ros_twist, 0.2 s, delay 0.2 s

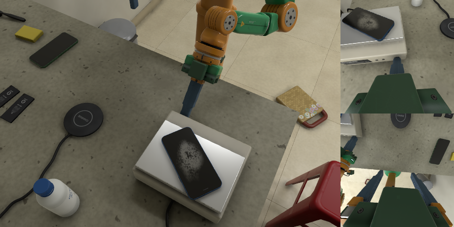R 374 -63 225, 0 0 -100, 0 -100 0, 80. L 466 166 36, 66 0 -75, 0 -100 0, 0. Camera 770 319 572, -45 -29 -84, -51 86 -2

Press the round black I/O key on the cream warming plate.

right_twist: {linear: {x: 0.005, y: 0.000, z: -0.001}, angular: {x: 0.00, y: 0.00, z: 0.00}}
right_gripper: {position: 0.080}
left_twist: {linear: {x: -0.065, y: 0.003, z: 0.030}, angular: {x: 0.00, y: 0.01, z: 0.00}}
left_gripper: {position: 0.000}
